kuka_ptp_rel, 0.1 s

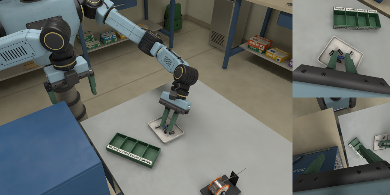R joints 95 14 -79 79 -88 103 -114, 485 -40 230, 0 0 -100, 0 100 0, 110. L joints 54 32 -42 60 81 -78 117, 593 237 24, 17 -54 -82, -96 -29 -1, 24. Torso joints 287. Camera 1072 -143 684, -65 40 -64, 55 83 -4

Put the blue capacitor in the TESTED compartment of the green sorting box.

L: GRIP(20.7)
